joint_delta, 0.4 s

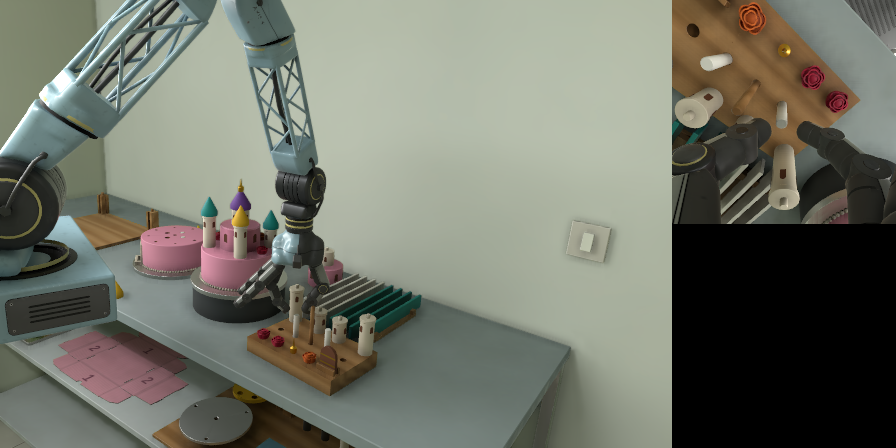R joints 15 35 18 125 -27 24 -120, 583 5 117, 1 0 -100, -82 58 0, 25, tips 0 -25 176, 30 122 159, 0 23 178, -30 125 157. Torso joints 654. Base. Camera -15 -955 658, 56 78 -29, 82 -57 6

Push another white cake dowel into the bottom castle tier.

R485524481497485477514493t500504499i500500499m500493498r500498501
